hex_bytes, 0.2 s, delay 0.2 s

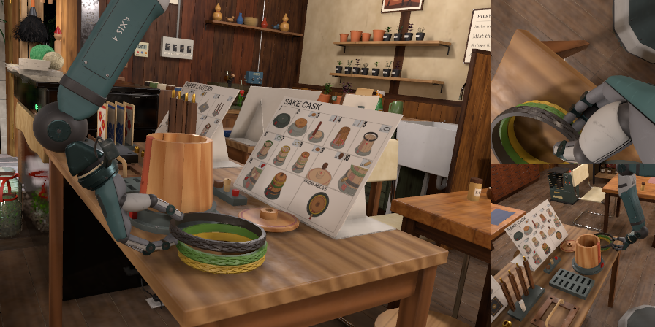R -99 265 702, 89 25 38, -19 96 -19, 25, tips 15 27 125, 21 67 125, 4 67 125. Base. Camera 323, 2 20 98, 100 -9 0

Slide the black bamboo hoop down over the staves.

800800800800800800CBE808875805800800800800800800800800800
